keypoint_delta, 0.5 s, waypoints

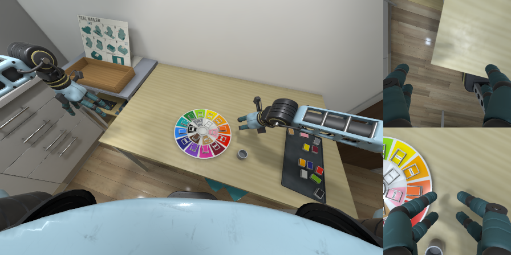R 259 507 332, -6 91 42, 99 1 13, 29, tips 19 -23 131, 19 23 131, -19 22 131, -19 -23 131. L -423 415 339, 0 100 0, 100 0 -5, 112, tips 19 66 131, 19 -66 131, -19 -66 131, -19 66 131. Base. Camera 610, 0 85 52, 100 0 0

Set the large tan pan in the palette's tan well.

R692506522525501511525501487t500500500i500500500m500500500r500500500 L500500500500500500500500500 B500500500
